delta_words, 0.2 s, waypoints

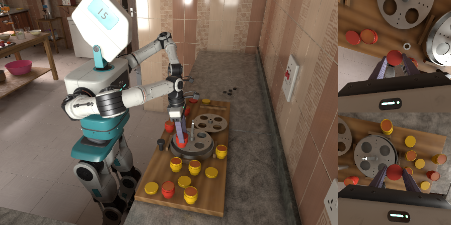R 55 667 901, 16 99 -4, -22 0 -98, 57. L 32 726 1218, 0 100 1, 23 0 -97, 56. Base. Camera 832, -1 51 86, 100 1 0

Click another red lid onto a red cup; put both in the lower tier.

R right 40 away 20 tipaway 0 close 10 L left 30 up 10 near 30 cw 8 tipleft 1 close 10 B500500500
